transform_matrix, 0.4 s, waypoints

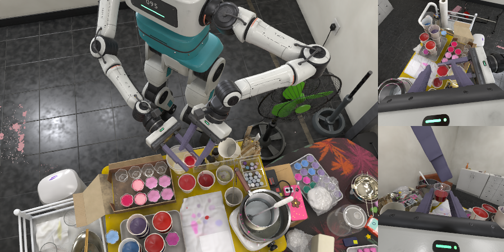R 467 374 241, 21 97 -14, 98 -21 0, 44. L 464 370 311, 57 -11 -82, -21 -98 -1, 64. Camera 792 590 1347, -36 -25 -90, -56 83 0
right matrix: 0.032 0.978 0.207 0.467 0.132 -0.210 0.969 0.374 0.991 -0.004 -0.136 0.241; gripper: 0.044
left matrix: 0.798 -0.205 0.566 0.464 -0.171 -0.979 -0.114 0.370 0.577 -0.006 -0.816 0.311; gripper: 0.064

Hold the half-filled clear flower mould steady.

right matrix: 0.032 0.978 0.208 0.467 0.132 -0.210 0.969 0.374 0.991 -0.004 -0.135 0.241; gripper: 0.042
left matrix: 0.798 -0.204 0.568 0.464 -0.170 -0.979 -0.114 0.370 0.579 -0.005 -0.815 0.316
